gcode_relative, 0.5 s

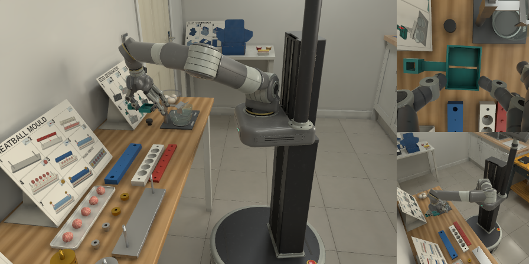R 565 -109 1015, -5 -24 -97, -97 24 -1, 51, tips 0 -39 175, 30 95 176, 0 35 178, -30 95 176. Base. Camera 331 1247 1556, 0 -89 -45, -100 2 -5

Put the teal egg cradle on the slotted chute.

G91 G1 X-87.8 Y-31.8 Z33.0 A-0.2 B0.1 C3.2 S35.5
